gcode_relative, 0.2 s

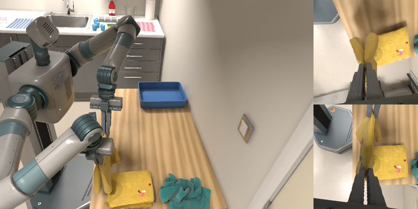R 454 -372 1067, -4 31 -95, 99 13 0, 7. L 430 -221 1067, 4 -30 -95, 99 13 0, 5. Base. Camera 704 -914 1798, -7 79 -61, 98 16 8

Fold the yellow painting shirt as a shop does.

T1 G91 G1 X-3.3 Y-16.5 Z-1.0 A-0.1 B0.0 C2.8 S5.0
T2 G91 G1 X-10.6 Y-18.1 Z-0.8 A-0.3 B0.1 C3.2 S2.9
